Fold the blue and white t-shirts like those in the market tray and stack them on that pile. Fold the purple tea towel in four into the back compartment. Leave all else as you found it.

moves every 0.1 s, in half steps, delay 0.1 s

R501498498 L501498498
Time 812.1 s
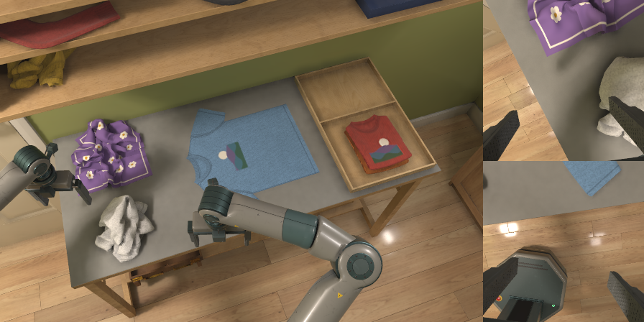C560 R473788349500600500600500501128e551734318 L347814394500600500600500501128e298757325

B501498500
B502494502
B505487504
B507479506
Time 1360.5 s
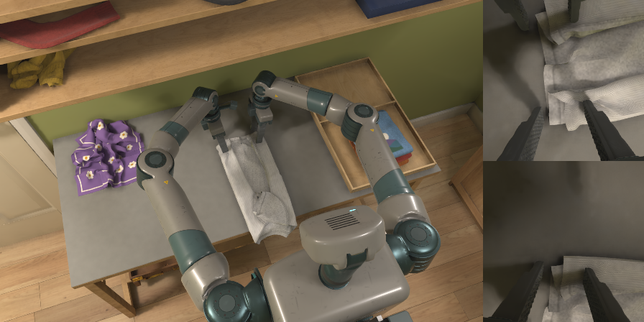C560 R503844474491599488528491404057e581771437 L471844465518598495527490404057e428758391

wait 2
L501498498
hold
R500500496
R500500496503502499500 L503500499502500501500
R501504494 L503502499
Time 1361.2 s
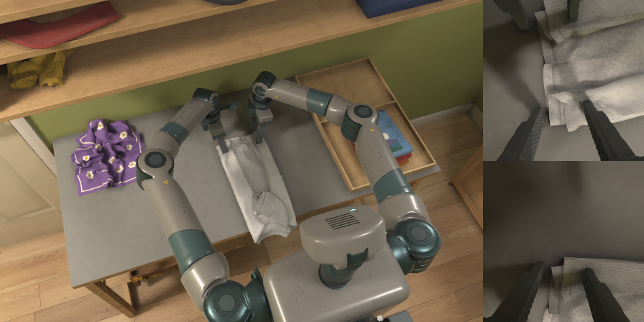C560 R503845474491599488528491404057e581772436 L471845464518598495527490404057e428758390

L503504499
R500506496
R502506496
R503506495496500500494 L504504497500500500495
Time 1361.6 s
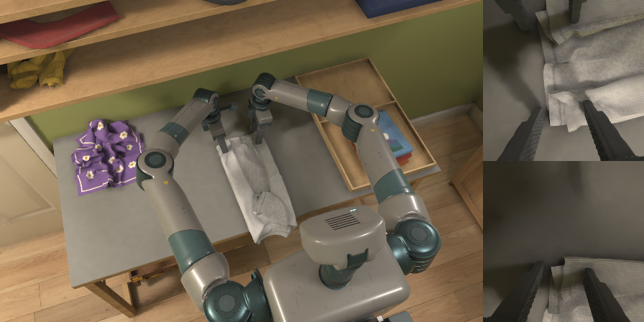C560 R502845474491599490527492404057e581772437 L471845465517598496528491404057e428758390

R502506492 L504504493496500498500
R504506488492500498494 L506502489495500497492
R505504487492500498500 L504502488493500496500
R506504485490500497492 L505502487493500496493
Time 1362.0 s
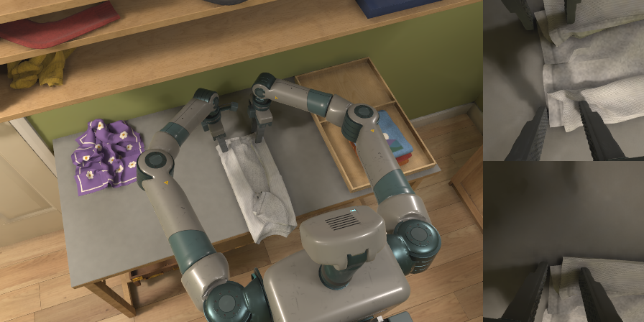C560 R503845474491599488527491404047e581772436 L471845464517598495528490404046e428759391

R507504483490500497500 L506504485492500498500
R505504482490500497493 L506502485492500498493
R505504482490500497500 L507502483490500497500
R504502484490500497493 L507502483491500495493
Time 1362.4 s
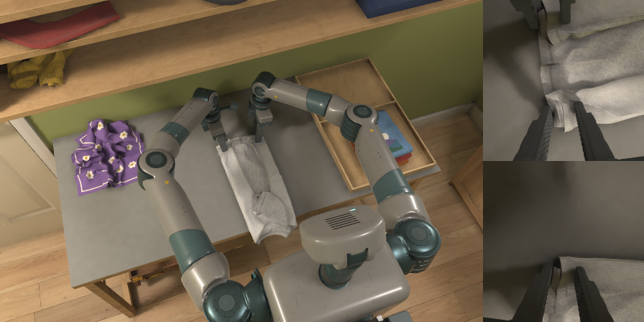C560 R503845472492598484527487405033e580772436 L471845463518598492528487405033e429759391

R505502482490500497500 L507502483490500497500
R504502484490500497493 L506500485492500498493
R505502482 L506500485492500498500
R506502485492500498492 L506500485493500496493
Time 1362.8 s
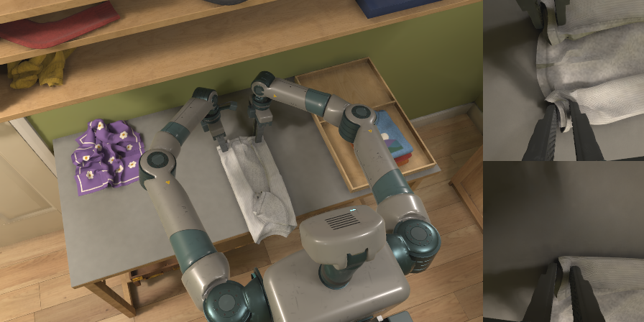C560 R504845470493598480527483405021e579772436 L472845461520597487528482406020e430760391

R506502485492500498500 L505500487493500496500
R504500488492500498500 L504498488495500497497
L504500493
R503500490496500498493 L504500493497500501494
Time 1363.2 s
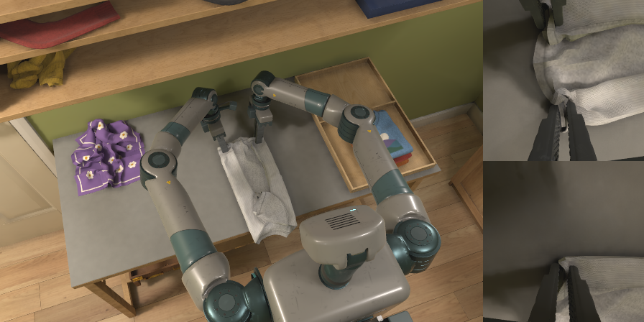C560 R504845469494597477526479406013e578772436 L473845460521596484527479406011e430761391

R504500488498500499493 L505500491498500499494
L503502490
R504500493 L502502492500500500500
hold
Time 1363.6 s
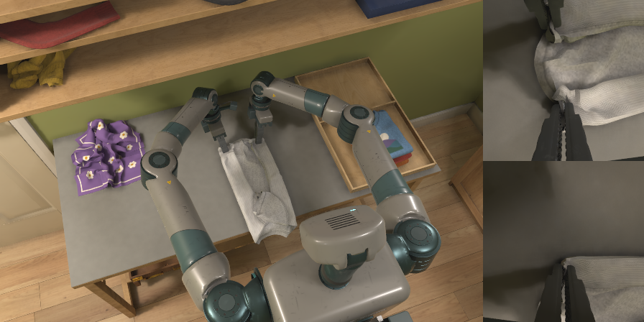C560 R504845468495597476526478406006e578773436 L473845459521596483527478406006e430761391

R502502496500500500490 L501502494500500500490
hold
hold
L502502496
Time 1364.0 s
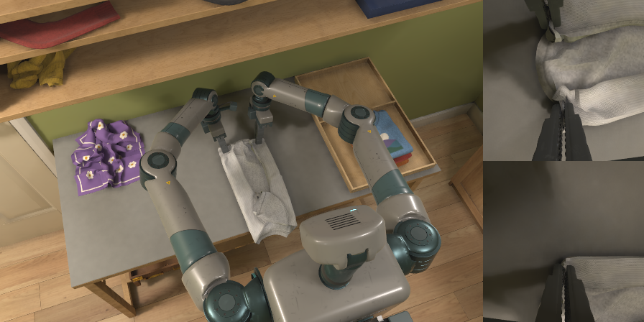C560 R504845467495597476526478406005e579773436 L473845458522596484527478406005e429761391

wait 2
R502492496504500502500 L502492496504500502500
R505480496508500502500 L502480492507502504500
R507460490515500506500 L504462488514502507500
R507440486523498508500 L504444484522502509500
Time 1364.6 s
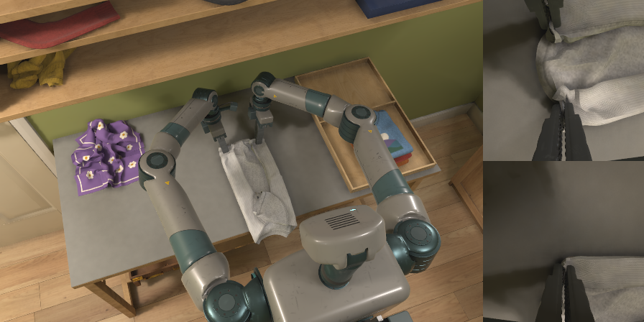C560 R505844467494597478527480406005e582772437 L473844458520597485527480406005e427759390

R508430480530498511500 L506432480531500509500
R508428477535500511500 L507430479536500509500
R508430475536500512500 L508430477537500510500e443436457
R507436474538500513500 L508434475539500511500e451436459
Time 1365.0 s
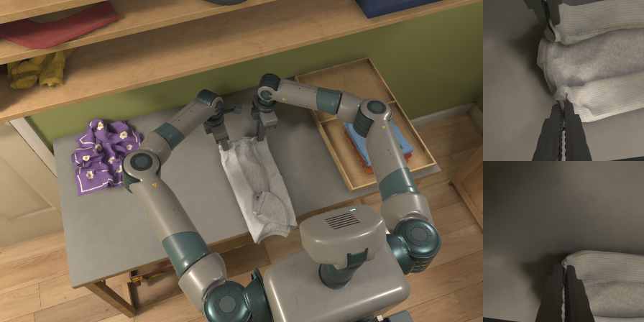C560 R506833465489599495528498404005e594766438 L474834455515599502528498404005e416749383

R508440475539500511500 L509438473539500511500
R509444473539500511500 L509442473539502511500
R508448472539500511500 L509446473539502511500
R507452474538500513500 L508452472537502510500
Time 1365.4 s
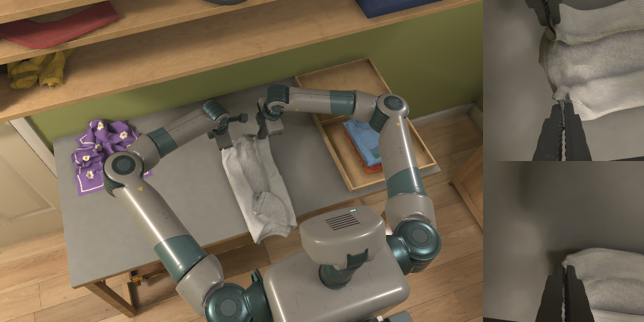C560 R507825461484598514527518405005e602762438 L475825452509597521527518405005e411741378

R506462476533500510500 L508462475532500508500
R505470482525500508500 L507472481526500507500
R504482488 L506484489
hold
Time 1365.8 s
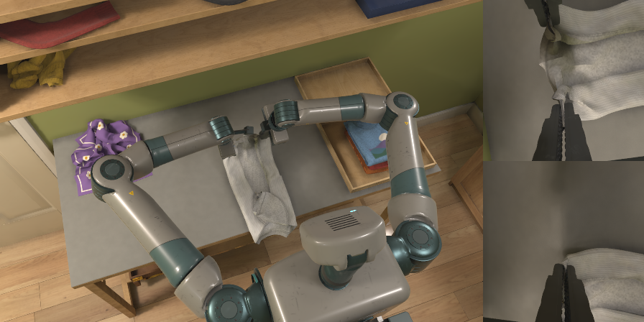C560 R508818457478591534525539411005e608760438 L476818448504591541525539411005e406736373

hold
hold
R501498498502500501500 L501496498502500501500
hold
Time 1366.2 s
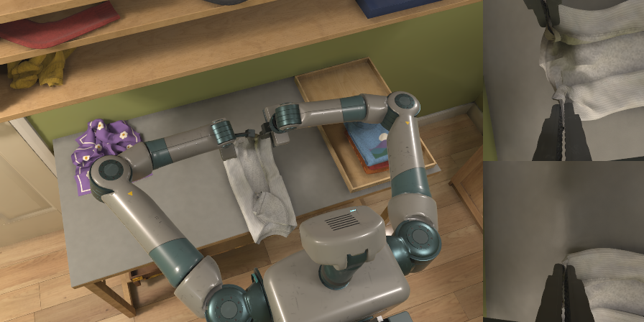C560 R508818457477591535525540412005e608760438 L476818448504591542525540412005e406736373

hold
hold
B497500500
B489500500
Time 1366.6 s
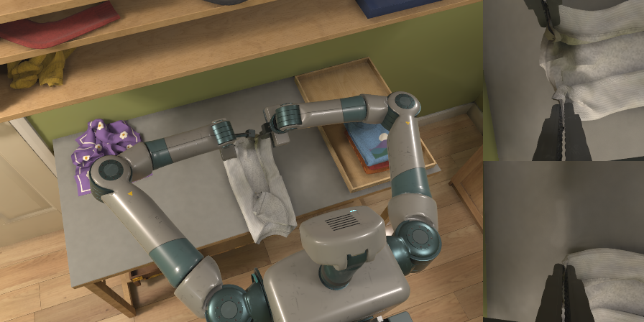C560 R508818457477591535525541412005e608760437 L476817448503590543525540412005e406736373

B476500500
L502494492 B463500499
B451500499
R502494492 B443500499
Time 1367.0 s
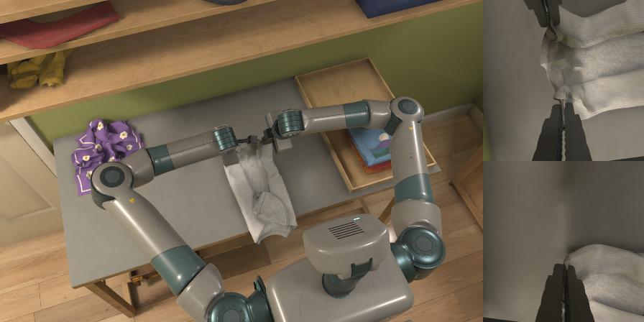C560 R511818447477591535525540412005e613759424 L480818438504591542525540412005e410735360

B437500499
B433500499
B432500499
B434500499
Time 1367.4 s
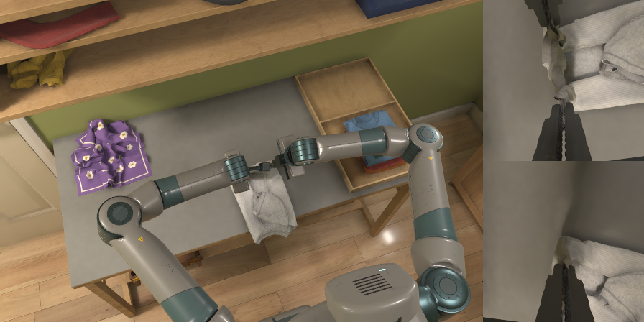C560 R520818421477591536525541412005e621760398 L488818412504590543524540412005e418736334

B439500499
B445500499
B455500499
B466500500
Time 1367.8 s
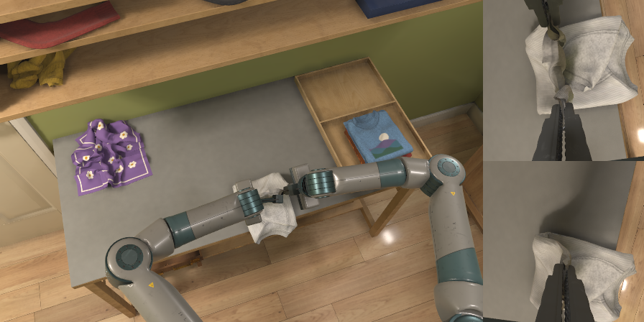C560 R527817398477591536524541412005e628760376 L495817389504590543524541412005e425736313

B479500500
B491500500
hold
hold
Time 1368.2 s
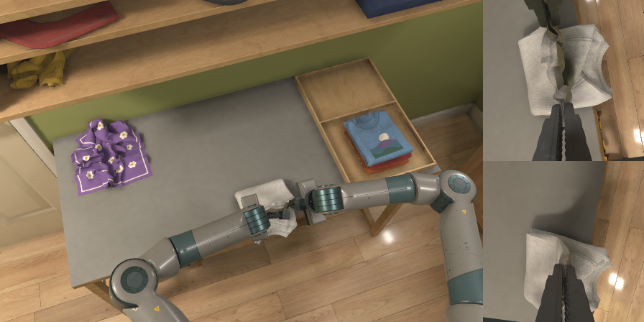C560 R529817391477591536524541412005e629760371 L498817382504590543524541412005e427736308

hold
hold
hold
hold
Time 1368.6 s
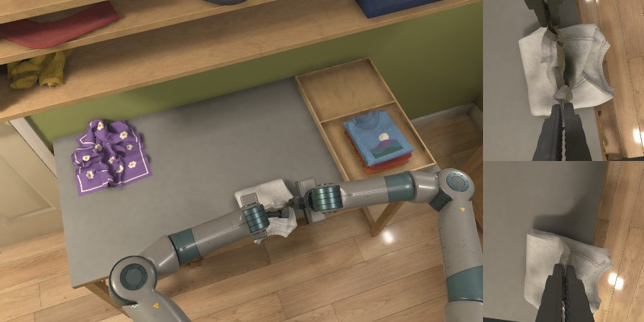C560 R529817391477591536524541412005e629760371 L498817382504590543524541412005e426736308

hold
hold
hold
hold
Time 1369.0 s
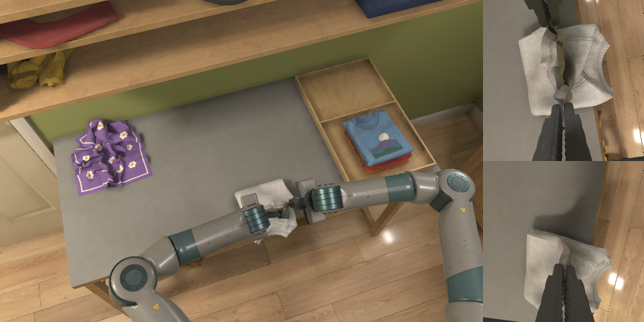C560 R529818391477591536524541412005e629760371 L497818382504590543524540412005e426736308

R501500498 L501500498
R501510498e498514499 L501510498e503516504
R501526498e498530499 L501526498e501530503
R501546498e498546499 L501546498e501546503
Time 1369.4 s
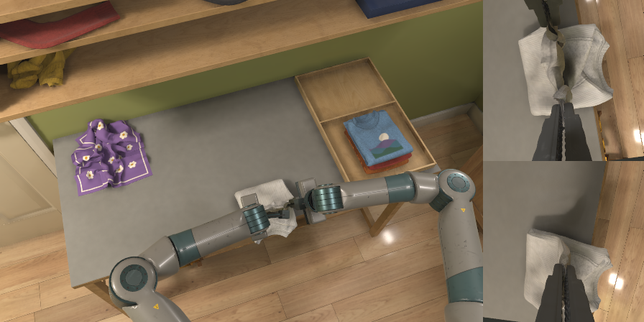C560 R529818391477591536524541412005e629761371 L498818382504590543524541412005e426737308

R501554498e498554499 L501554498e501556503
R501554498e498554499 L501554498e501558503
R501546498e498550499 L501546498e502552501
R501542498e497550501 L499542497e502550501
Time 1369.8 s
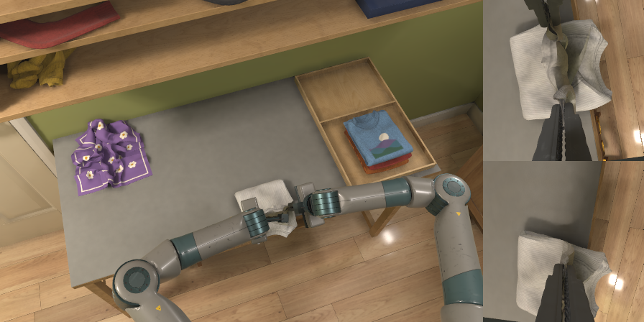C560 R529827391477591536524541412005e629769371 L498827382504590543524541412005e426746308

R501534498e497544501 L499534497e501544498
R501520498
hold
hold
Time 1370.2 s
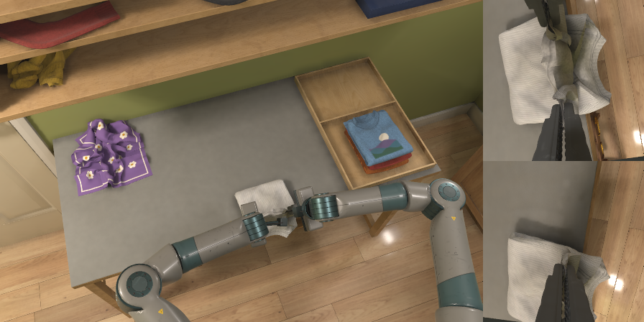C560 R529833391477591536524541412005e629775371 L497833382504590543524540412005e426751307

hold
hold
hold
R499502497506500501500 L502502496506500501500
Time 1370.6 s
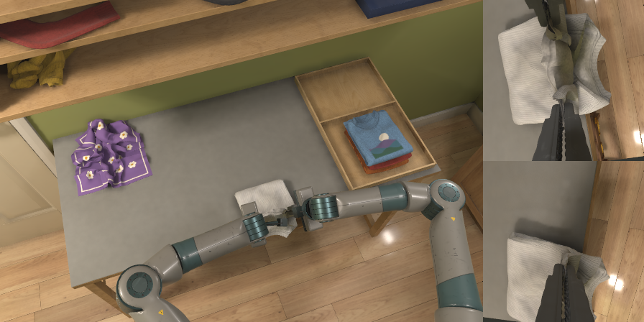C560 R529833391477591536524541412005e629775371 L497832382504590543524541412005e426751307

R501504494512500504500 L501504494512500504500
R501508489523500508500 L501510489523500508500
R503512486531500509500 L501514485531500509500
R502516483537500510500 L503518481537500510500
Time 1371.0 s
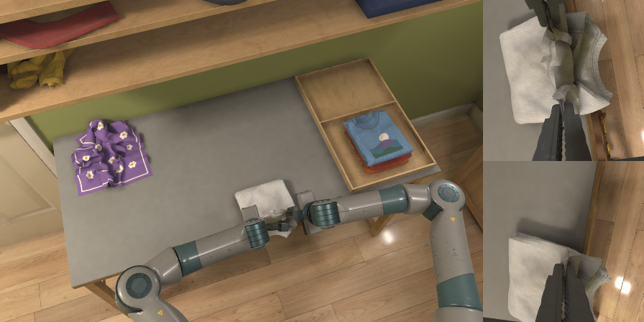C560 R529834390475586544523550416005e630777371 L497834381501586551523550416005e425753307

R502516483539498511500 L504518479540500510500
R503518481539500511500 L505518482540500510500
R503518481539500511500 L506518480540500510500
R504520479539500511500 L507520481539500511500e503568511
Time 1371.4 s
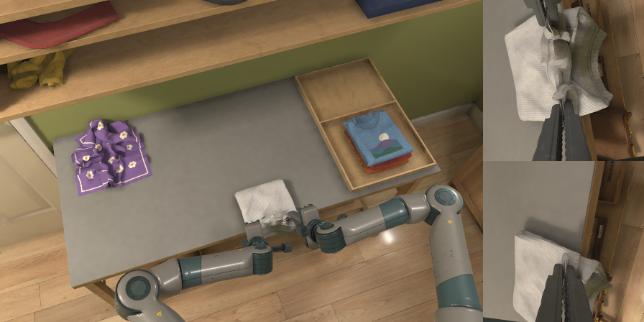C560 R530837387470573562520568429005e631784370 L498837378497573568520568429005e423762306

R505520478539500511500e490548493 L508518480539500511500e509568514
R502516479533500510500e475492505 L507516483533500510500
R504514484525500508500e461442514 L506512485526500507500
R502504492e465426516 L503506490516498504500
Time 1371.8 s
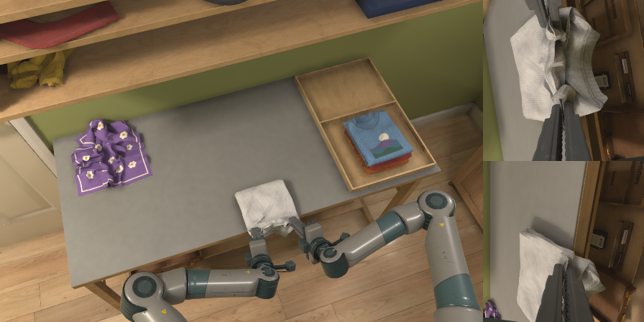C560 R530840384466558574516581444005e628786370 L499840376493558581516581443005e425772308

R505502496506500501500e479448510
hold
L503498499502500501500
hold
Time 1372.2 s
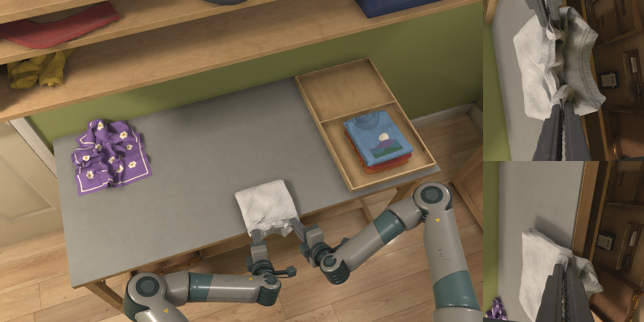C560 R531841384466556576515583446005e625779371 L499841375493556583516583446005e425774308

hold
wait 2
R500500491502500501500e482472504 L502500492502500501500
R502502488504500502515e465444507 L502502488502500501514
R500498487e449422507 L505498487504500500500
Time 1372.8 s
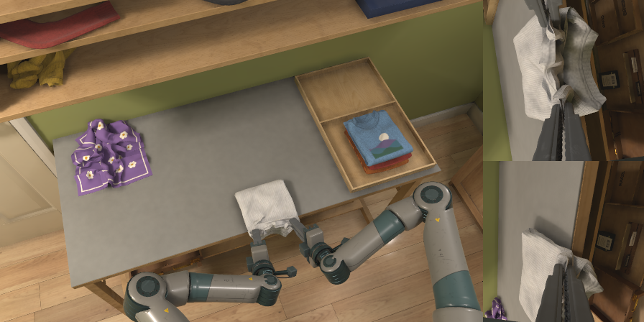C560 R531841384466555576515583446005e623776372 L499841375493555583515583446005e426774308

R499490488506500501531e450424505 L505492491506500501523
R502482483e462446500 L510484485
R505478473504500500512e477472501 L513478475504500502512
R513482457e484494501 L516480456
